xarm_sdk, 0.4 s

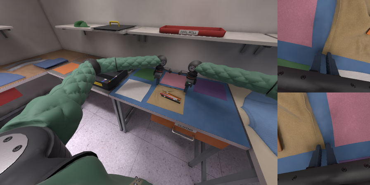R 845 -76 777, 0 0 -100, 100 -4 0, 14. L 849 164 778, 0 0 -100, -100 5 0, 14. Base. Camera 142 35 1272, 69 31 -66, 41 -91 0
right.set_servo_cartesian([845.3, -76.3, 776.8, 179.9, 0.1, 87.5])
right.set_gripper_position(105)
left.set_servo_cartesian([848.8, 163.6, 778.2, 180.0, 0.0, -92.7])
left.set_gripper_position(107)
base.move(0.0, 0.0, 0.0)

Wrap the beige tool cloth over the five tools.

right.set_servo_cartesian([845.4, -76.5, 805.1, 180.0, 0.1, 87.5])
right.set_gripper_position(151)
left.set_servo_cartesian([847.5, 164.2, 805.4, 179.9, 0.1, -92.7])
base.move(0.1, 0.1, 0.0)
